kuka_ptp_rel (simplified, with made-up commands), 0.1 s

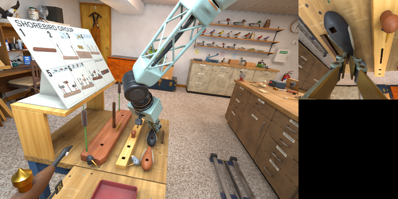R joints 17 64 81 -50 52 -47, 822 -456 832, -23 -56 -80, 92 -38 0, 10. Torso joints 186. Camera 780 215 1254, 12 -92 -37, -98 -17 9

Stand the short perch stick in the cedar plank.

PTP_REL {A1 0.50, A2 -0.93, A3 0.45, A4 1.52, A5 -0.74, A6 -0.55}
GRIP(0.0)
